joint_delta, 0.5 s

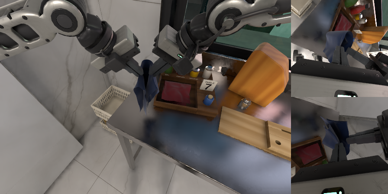R joints 126 37 -121 119 -77 36 81, 423 -25 240, 28 52 -81, 1 84 55, 2. L joints 84 41 -73 119 83 -69 83, 423 23 239, 27 -53 -80, 0 -84 55, 2. Torso joints 473. Base. Head 0 49. Camera 119 0 473, 66 0 -75, 0 -100 0

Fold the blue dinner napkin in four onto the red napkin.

R497499503497505501491498 L499502501501500501498499 B502500496 E501500
